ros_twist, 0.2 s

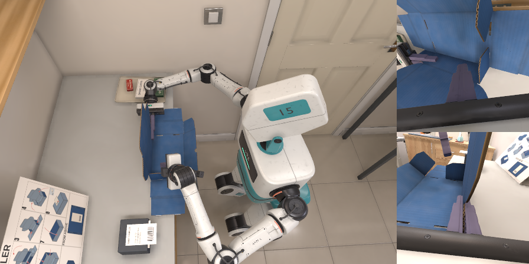R 525 -243 887, 14 96 -26, 99 -15 -1, 3. L 484 -58 949, 26 -58 -77, 12 81 -57, 0. Base. Camera 451 433 2005, -12 -50 -86, -98 20 1

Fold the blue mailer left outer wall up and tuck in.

right_twist: {linear: {x: 0.000, y: 0.000, z: 0.000}, angular: {x: 0.00, y: 0.00, z: 0.00}}
right_gripper: {position: 0.000}
left_twist: {linear: {x: -0.006, y: 0.000, z: 0.011}, angular: {x: 0.00, y: 0.00, z: 0.00}}
left_gripper: {position: 0.000}
cmd_vel: {linear: {x: 0.000, y: 0.000}, angular: {z: 0.00}}
